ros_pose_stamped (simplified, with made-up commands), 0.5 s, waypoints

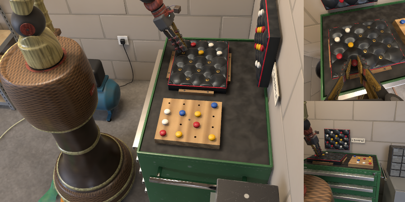R 612 165 51, 48 -9 -87, -19 -98 0, 22. Camera 770 -910 899, -20 64 -74, 98 18 -11
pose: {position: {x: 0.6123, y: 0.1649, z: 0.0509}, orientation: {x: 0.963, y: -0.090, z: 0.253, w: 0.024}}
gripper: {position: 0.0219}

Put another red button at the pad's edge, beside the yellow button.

pose: {position: {x: 0.6117, y: 0.1645, z: 0.0396}, orientation: {x: 0.963, y: -0.091, z: 0.252, w: 0.024}}
gripper: {position: 0.0367}
